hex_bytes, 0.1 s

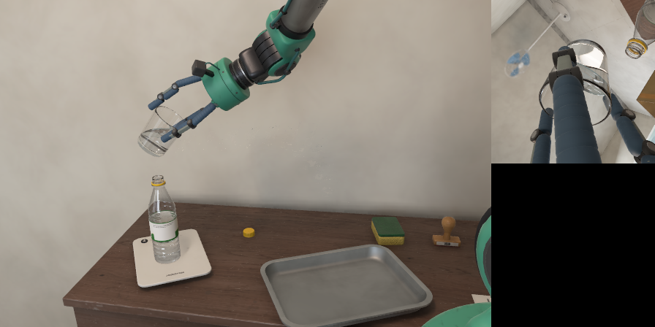R -193 269 986, -85 51 14, 51 86 -8, 81. Camera 614, -2 36 93, 100 5 0

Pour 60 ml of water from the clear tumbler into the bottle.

7978458BE8457F980087F
